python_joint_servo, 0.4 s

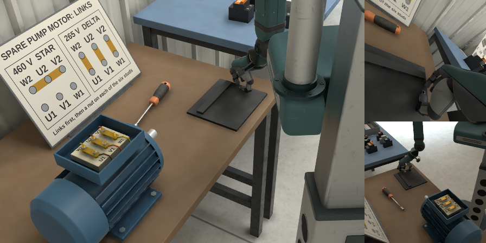R joints -27 71 112 -40 0, 469 222 8, 0 0 -100, 89 45 0, 9, tips 17 30 107, 18 64 108, 6 44 74. Torso joints 774. Base. Camera -720 336 868, 77 5 -64, 1 -100 -6
arm.servo_j([-0.464, 1.240, 1.953, -0.694, -0.001])
arm.gripper.move(0.009)
arm.move_thumb(0.017, 0.030, 0.107)
arm.move_index(0.018, 0.064, 0.108)
arm.move_middle(0.006, 0.044, 0.074)
torso.move(0.774)
base.move(0.000, 0.000, 0.000)

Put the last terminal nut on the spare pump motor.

arm.servo_j([-0.463, 1.242, 1.952, -0.695, -0.002])
arm.gripper.move(0.002)
arm.move_thumb(0.017, 0.035, 0.107)
arm.move_index(0.018, 0.059, 0.108)
